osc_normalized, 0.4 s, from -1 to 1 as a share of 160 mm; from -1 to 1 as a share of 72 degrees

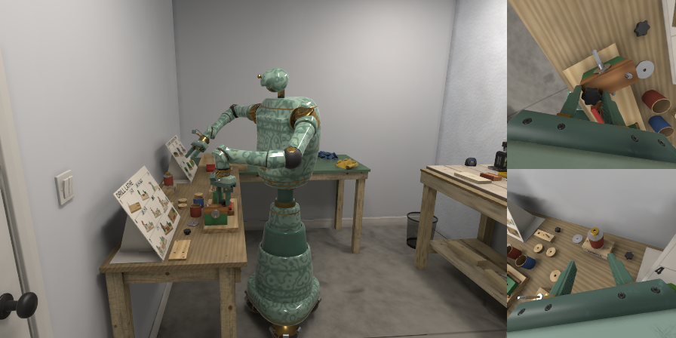R 441 -395 202, 75 16 -64, 21 -98 0, 58. L 499 261 126, 0 -1 -100, 43 -90 1, 38. Base. Camera 1025 1532 619, -46 -86 -24, -88 47 -1

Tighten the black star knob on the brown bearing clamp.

[0.000, 0.000, 0.000, 0.000, 0.000, 0.000, -0.05, 0.000, 0.001, 0.002, -0.005, 0.002, 0.640, 0.31, 0.000, 0.000, 0.000]
